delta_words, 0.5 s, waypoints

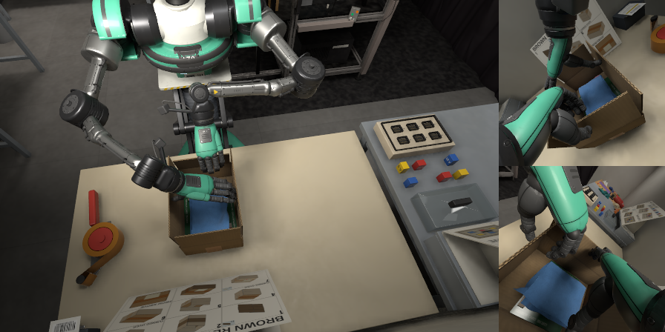R -130 752 341, 0 100 -4, 98 0 17, 96, tips 15 -36 106, 21 130 107, 3 130 109, -13 131 105, -31 125 83. L -131 742 453, 0 100 0, -18 0 98, 31, tips 15 -23 125, 21 -69 126, 4 -70 125, -13 -70 121, -27 -72 109. Base. Camera 1711, 0 86 51, 100 0 0

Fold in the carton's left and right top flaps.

R right 0 tipaway 0t502497497i500500500m501502499r500500500l500500500 L right 2 down 4 near 6 tipaway 0 close 15t501494499r500500500l500500500 B500500500
